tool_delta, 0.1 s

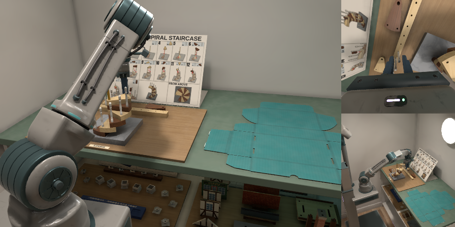R -187 411 1044, 0 100 -1, 13 -1 -99, 23. Camera 511, -1 44 90, 100 3 0

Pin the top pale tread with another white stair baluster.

R500500500500500500483
